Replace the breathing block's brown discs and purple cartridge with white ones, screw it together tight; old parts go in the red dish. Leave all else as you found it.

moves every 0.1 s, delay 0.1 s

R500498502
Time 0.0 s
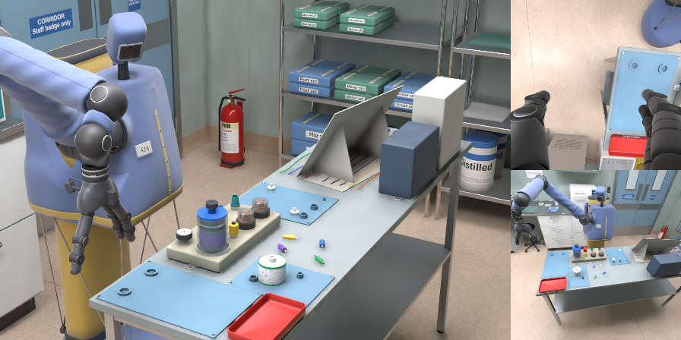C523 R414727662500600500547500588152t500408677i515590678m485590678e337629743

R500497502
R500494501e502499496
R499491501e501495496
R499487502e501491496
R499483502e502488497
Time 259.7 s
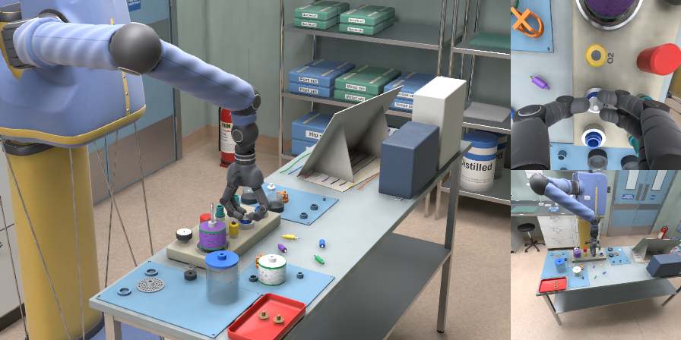C523 R494763778500600499413501550012t500480659i515511660m485517660e432621710

Ri500499500
hold
Rt500502499
hold
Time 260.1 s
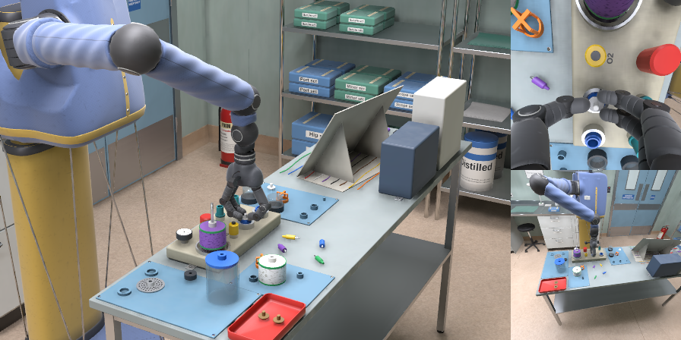C523 R494763778500600499413501550012t500480658i515511660m485517660e432621710

Rt500501499m500498499
Rt500501500i500501500m500499500
Rt500499500i500502500m500502500
Rt500497500i500503500m500503500
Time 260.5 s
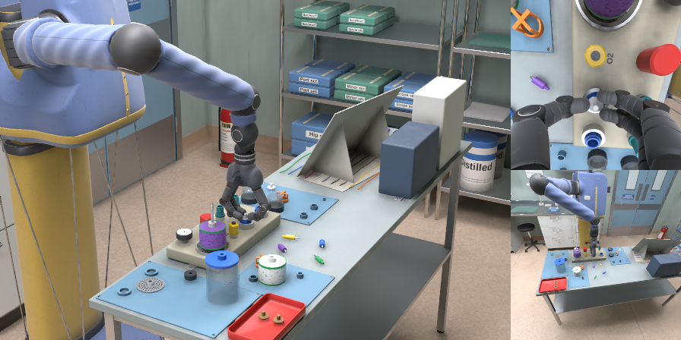C523 R494763778500600499413501550012t500479659i515511660m485517660e432621710

Rt500495500i500505500m500505500
Rt500493500i500511500m500508500
Rt500493500i500515500m500511500
Rt500496500i500512500m500507500
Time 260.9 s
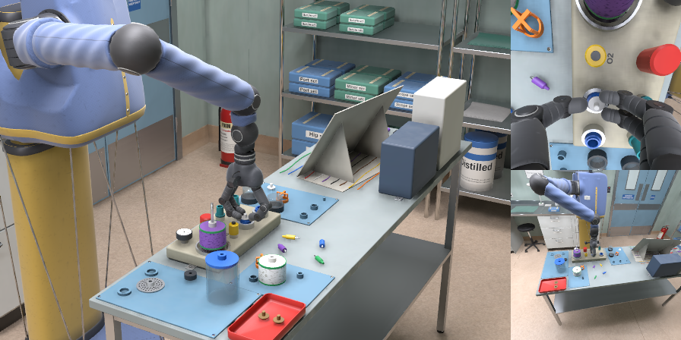C523 R494763778500600499413501550021t500475659i515516660m485521660e432621710

Ri500507500m500503500
Ri500502500
hold
Rt500501500
R500494502
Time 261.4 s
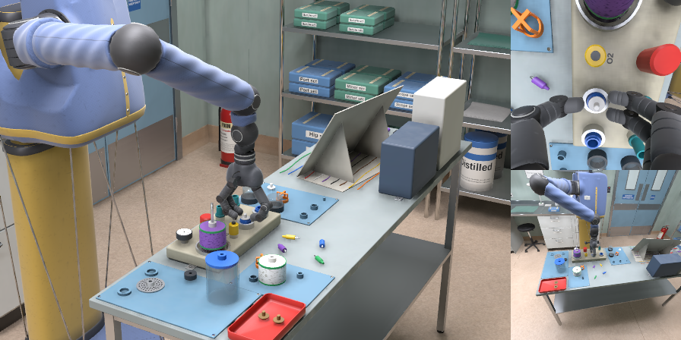C523 R494763778500600499413501550034t500471659i515527660m485528660e432621710

R500485502
R500481501
R500486501
hold
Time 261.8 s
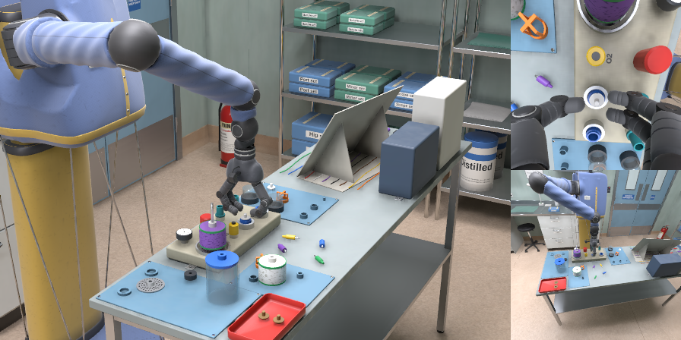C523 R494759778501600499413501549033t500472659i515527660m485527660e431618710

R500498502
hold
hold
hold
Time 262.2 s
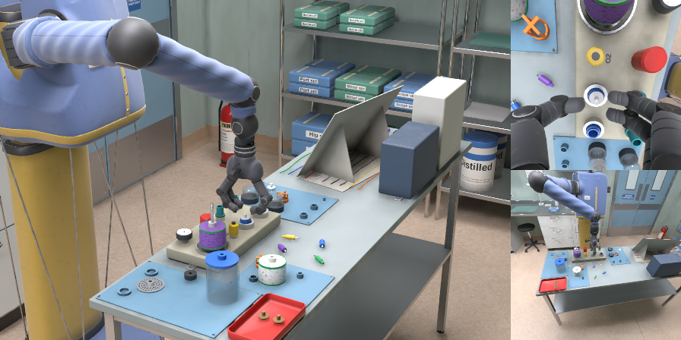C523 R494758778500600499413501550033t500472659i515527660m485527660e430618710

R500488505
R502479511
R506481525
R509490541e523497521
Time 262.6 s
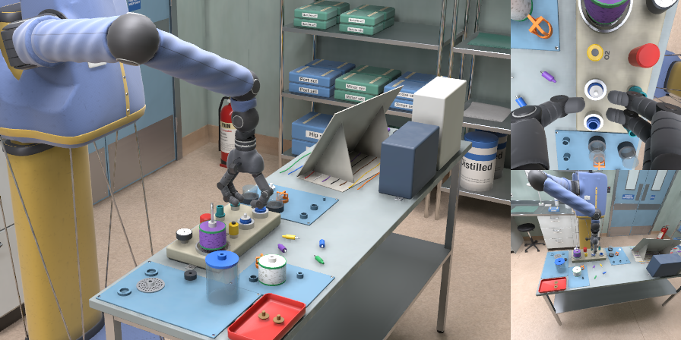C523 R495752780501600499413501550033t500472659i515527660m485527660e431615710

R513498554e534502532
R514501559e537504537
R514503562e537510538
R514502561e535511539
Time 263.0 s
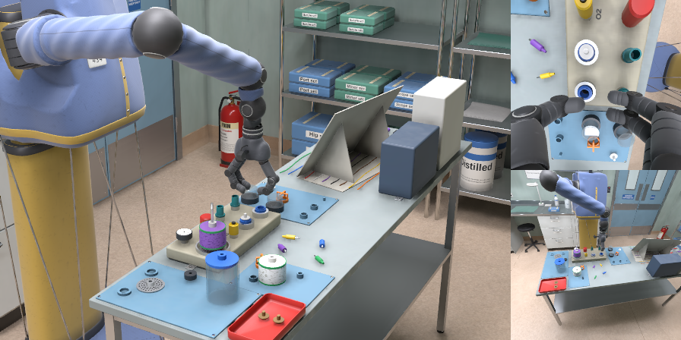C523 R500752802500600499413501550033t500472659i515527660m485527660e443615723

R514504560e534511542
R514506561e533513544
R514508561e531514545
R515510560e529515546
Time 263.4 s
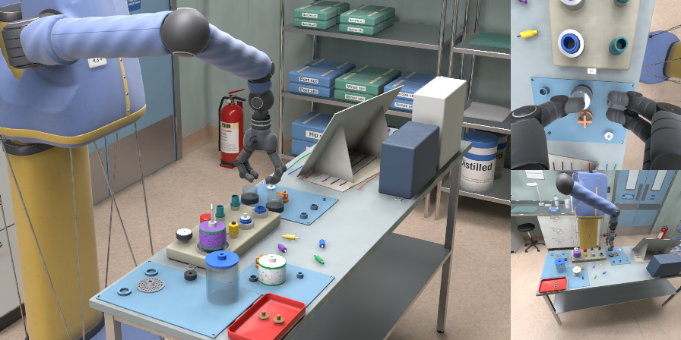C523 R506754827500600499413501550033t500472659i515527660m485527660e458619742

R514510561e527515548
R514510560e525518549
R513511556e521518545
R511513549e517516541
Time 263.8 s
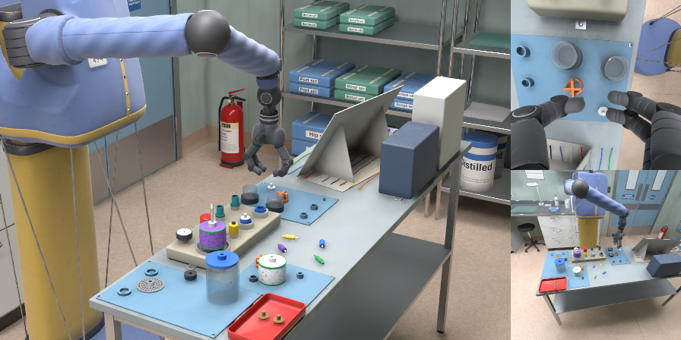C523 R512759852500600499413501550033t500472659i515527660m485527660e469625763

R507518534
R503521519
R501516507
R500507501
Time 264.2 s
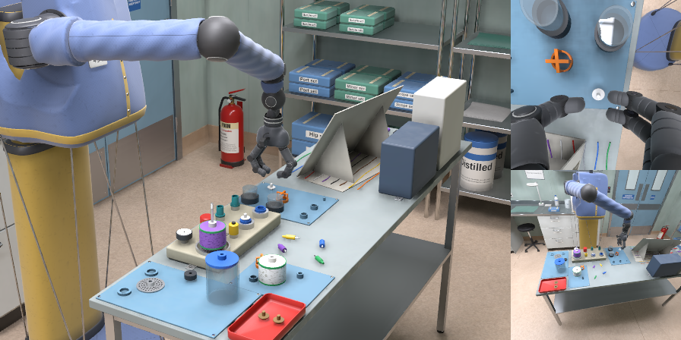C523 R515767864500600499413501550033t500472659i515527660m485527660e475632777

hold
hold
hold
R499499501
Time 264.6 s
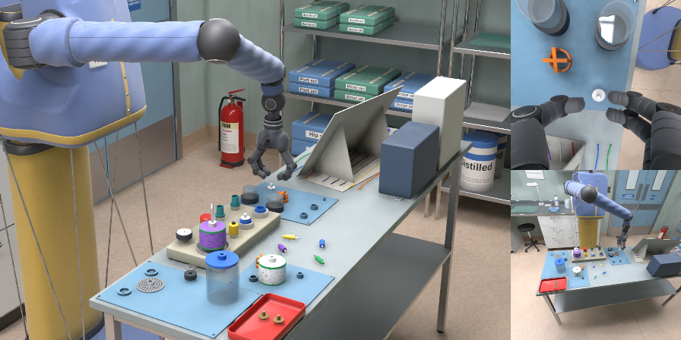C523 R515768864501600499413501550033t500472659i515527660m485527660e475633777

hold
hold
R499499500
hold
R499499500
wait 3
R498508502
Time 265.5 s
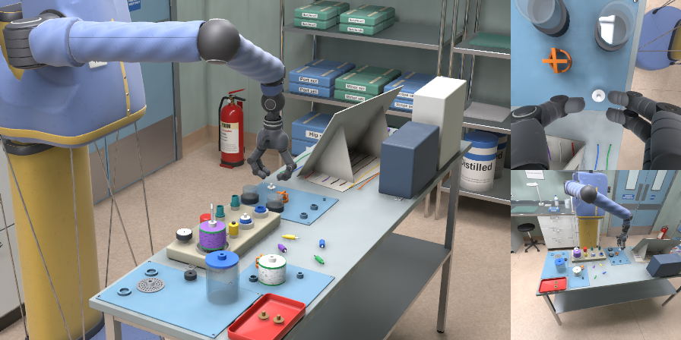C523 R515768864501600499413501550033t500472659i515527660m485527660e475633777

R497517504
R498522504
R499519502
R499511501
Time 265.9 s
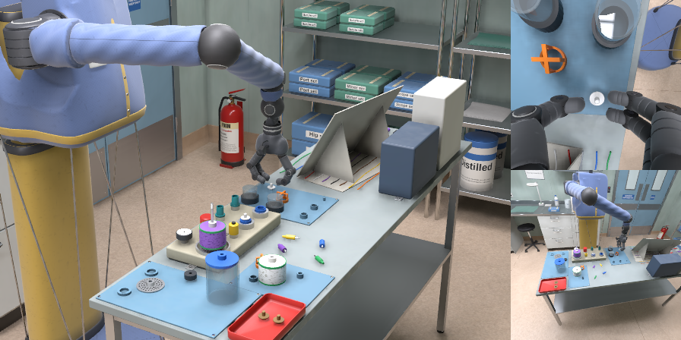C523 R514774865500600499413501550033t500472659i515527660m485527660e476638778

hold
R499499501
hold
Rt500504500i500496500m500496500
